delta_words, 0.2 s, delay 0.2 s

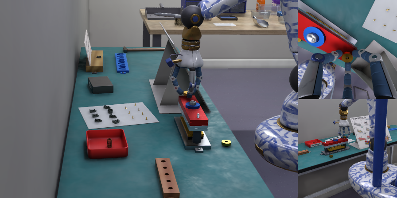R 142 509 1504, -1 100 0, -17 0 99, 30, tips 0 -23 146, 20 11 145, -19 13 146. Base. Camera 623, 1 34 94, 100 -2 0

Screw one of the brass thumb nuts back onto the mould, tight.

R right 1 ccw 56 open 4t500498500i502501501m499500501 B500500500
